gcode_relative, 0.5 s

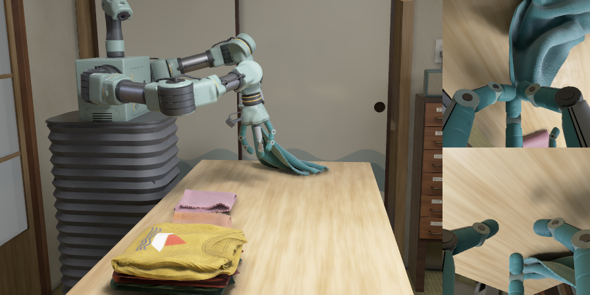R 546 -156 946, 13 12 -98, -22 97 9, 45, tips 0 -31 147, 27 15 147, -26 15 147. L 489 61 1023, 11 0 -99, 99 10 11, 2, tips 0 9 144, 5 -6 143, -6 -7 143. Base. Camera 737 -1786 1290, -19 96 -20, 98 18 -3

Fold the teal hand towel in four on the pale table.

T1 G91 G1 X0.0 Y0.0 Z0.0 A0.0 B0.0 C0.0 S45.6
T2 G91 G1 X-13.6 Y-0.6 Z33.8 A-0.2 B0.0 C-4.7 S10.7
T2 M100 (middle) 0.9 0.5 -0.3
